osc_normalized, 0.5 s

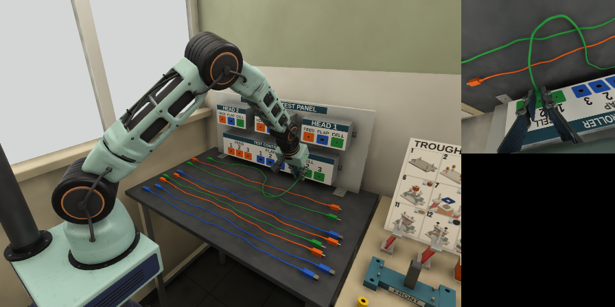R 698 -173 81, 57 1 -82, 0 100 1, 13. Base. Camera -134 -508 570, 71 57 -41, 62 -79 -3

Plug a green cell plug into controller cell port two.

[0.006, -0.008, -0.003, 0.000, 0.000, 0.000, 1.00, 0.000, 0.000, 0.000]
